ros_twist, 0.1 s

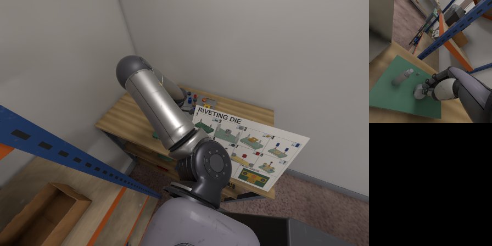R 296 -378 60, 0 0 -100, 37 93 0, 0, tips 13 35 105, 20 44 105, 5 43 104, -9 34 55. Base. Head -67 55. Camera 78 -68 648, 22 -52 -82, -92 -39 0

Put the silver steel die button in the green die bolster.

twist: {linear: {x: -0.004, y: 0.008, z: 0.049}, angular: {x: 0.00, y: 0.00, z: 0.00}}
gripper: {position: 0.027}
thumb: {thumb_x: 0.000, thumb_y: -0.052, thumb_z: 0.001}
index: {index_x: 0.010, index_y: 0.043, index_z: 0.001}
middle: {middle_x: 0.000, middle_y: 0.079, middle_z: 0.001}
ring: {ring_x: 0.000, ring_y: 0.000, ring_z: 0.000}
cmd_vel: {linear: {x: 0.000, y: 0.000}, angular: {z: 0.00}}
head: {pan: 0.00, tilt: 0.00}
